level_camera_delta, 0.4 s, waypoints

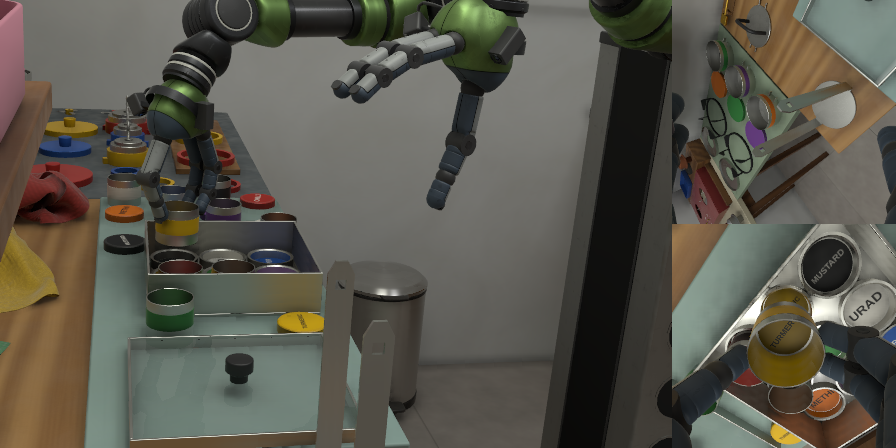R -172 338 1115, -1 100 -1, 52 1 86, 44, tips 0 -30 145, 12 31 147, -12 30 146. L 67 171 791, -54 72 -43, 57 69 44, 126, tips 0 75 145, 12 -74 147, -12 -74 147. Base. Camera 457, 2 30 95, 100 -7 0

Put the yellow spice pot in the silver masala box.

R499546501501500499486t500510498i500490498m500490498 L500500500 B500500500
